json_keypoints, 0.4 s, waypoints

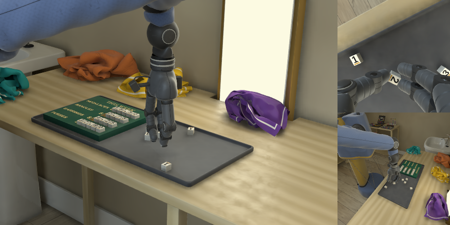R 484 -567 62, 0 -1 -100, 80 60 -1, 12, tips 0 -18 177, 15 16 177, -15 18 179. Base. Camera -769 -947 629, 90 26 -36, 29 -96 2
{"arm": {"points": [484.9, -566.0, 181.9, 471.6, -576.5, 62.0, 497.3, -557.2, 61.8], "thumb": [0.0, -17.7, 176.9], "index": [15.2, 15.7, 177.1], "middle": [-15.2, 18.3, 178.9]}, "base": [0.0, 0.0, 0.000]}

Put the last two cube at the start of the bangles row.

{"arm": {"points": [578.8, -441.6, 188.6, 569.5, -444.1, 68.5, 588.6, -438.3, 68.6], "thumb": [0.0, -14.9, 176.1], "index": [15.2, 15.7, 176.9], "middle": [-15.2, 14.1, 177.7]}, "base": [0.0, 0.1, 0.000]}
